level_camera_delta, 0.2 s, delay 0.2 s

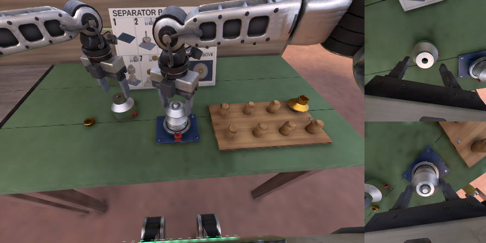R -18 313 302, 0 100 0, 89 0 -46, 68. L -225 321 386, 0 100 0, 93 0 -36, 76. Base. Head -3 52. Camera 424, 0 78 62, 100 0 0

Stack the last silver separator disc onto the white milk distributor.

R500532500500500500491 B500500500 E500500
